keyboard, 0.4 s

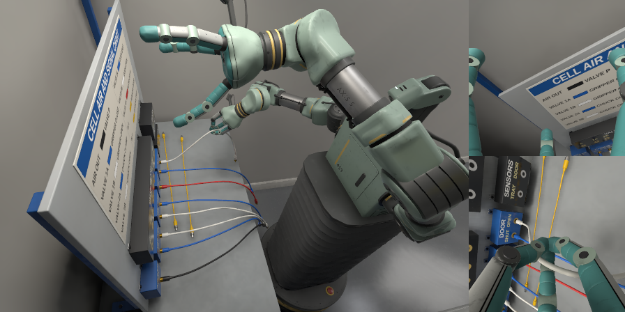R -34 664 748, -66 74 12, 73 67 -14, 0, tips 0 -3 147, 4 5 148, -5 4 149. L -89 196 353, -96 17 -20, -20 0 98, 142, tips 0 82 147, 71 -41 147, -71 -41 147. Base. Camera 1732, 6 74 67, 100 -8 0

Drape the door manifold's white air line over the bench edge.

R> d72 f41 w13 k4 e3 l14 z67
